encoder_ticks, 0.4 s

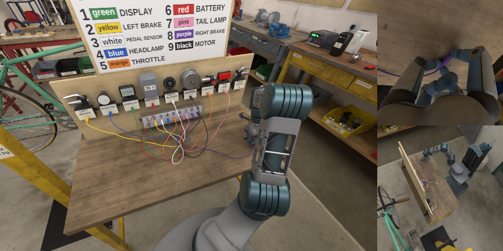R joints 78 -40 22 109 16 49 77, 341 -443 22, -12 -14 -98, -59 -78 18, 3, tips 0 -10 157, 46 0 157, 0 12 157, 23 0 98. Torso joints 494. Base. Head -27 43. Camera 13 125 671, 64 -34 -69, -46 -89 0
2937,1593,2296,3284,2232,2606,2922,3,0,-10,157,46,0,157,0,12,157,23,0,98,494,0,0,2048,1736,2542

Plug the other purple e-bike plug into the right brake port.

2942,1589,2275,3297,2227,2603,2919,0,0,-7,156,45,0,157,0,8,155,23,0,98,494,0,0,2048,1737,2542
